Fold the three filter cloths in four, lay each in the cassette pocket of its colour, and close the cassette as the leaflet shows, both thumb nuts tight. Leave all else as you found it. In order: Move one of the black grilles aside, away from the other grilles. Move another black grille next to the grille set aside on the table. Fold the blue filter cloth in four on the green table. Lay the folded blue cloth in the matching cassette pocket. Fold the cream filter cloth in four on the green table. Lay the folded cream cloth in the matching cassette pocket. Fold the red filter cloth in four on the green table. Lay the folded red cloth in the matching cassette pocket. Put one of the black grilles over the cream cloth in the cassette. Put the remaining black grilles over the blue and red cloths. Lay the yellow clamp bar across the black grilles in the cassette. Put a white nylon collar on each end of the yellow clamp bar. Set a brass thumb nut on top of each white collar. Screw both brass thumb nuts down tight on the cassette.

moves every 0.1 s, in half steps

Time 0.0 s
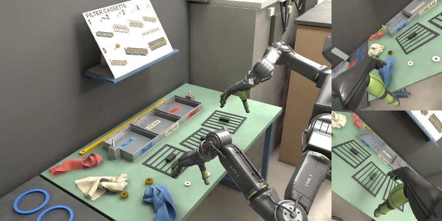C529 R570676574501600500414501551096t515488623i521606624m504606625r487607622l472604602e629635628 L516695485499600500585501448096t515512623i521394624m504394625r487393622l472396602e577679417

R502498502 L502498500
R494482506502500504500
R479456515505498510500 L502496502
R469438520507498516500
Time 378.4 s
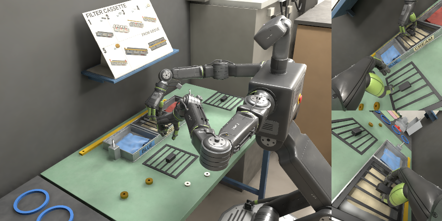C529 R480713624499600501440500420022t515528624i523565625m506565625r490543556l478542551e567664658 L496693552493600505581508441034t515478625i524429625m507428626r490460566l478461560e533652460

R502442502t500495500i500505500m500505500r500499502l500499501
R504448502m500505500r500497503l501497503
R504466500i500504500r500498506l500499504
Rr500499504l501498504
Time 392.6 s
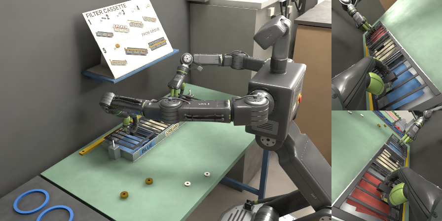C529 R510708663500600498440499420018t515532624i523565625m506565624r490543556l478542551e597665688 L450706586497600500440498420018t515469624i524436625m506436625r490457556l478458551e501655537

hold
R502502500 L504502500500502500500
R500508500 L504508500
R500510500 L504510500500504500500
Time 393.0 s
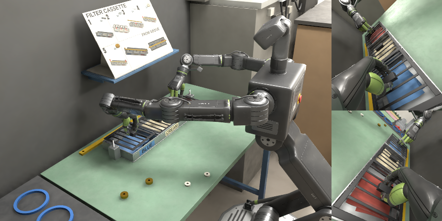C529 R510709663500600498440499420018t515532624i523565625m506565624r490543556l478542551e596665688 L450707586497600500440498420018t515469624i524436625m506436625r490457556l478458551e501656539

R502510498e494502496 L504510498
R502510498e496498498 L506510500500502500500e511506543
R502508498 L508508497500502500500e516506555
R504504500 Le513506541
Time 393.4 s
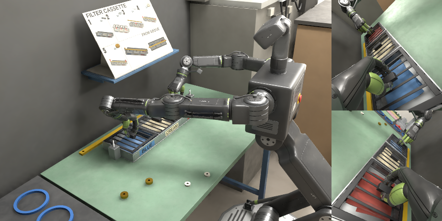C529 R509712663501600498440499420018t515532624i523565625m506565624r490543556l478542551e596665688 L450710586497600500438499422018t515469624i524436625m506436625r490457556l478458551e503657548

hold
hold
Lt499492498i500502500m500504499
L506498498
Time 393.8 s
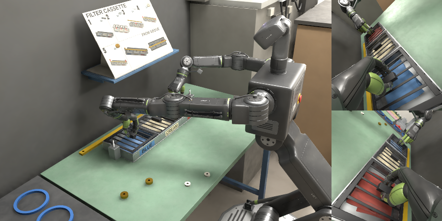C529 R510712663500600498440499420018t515532624i523565625m506565624r490543556l478542551e597666688 L450710587497600500438499422018t515469624i524435625m506436625r490457556l478458551e504657550

Rt501506499i500495499m500498500
hold
hold
R504496498
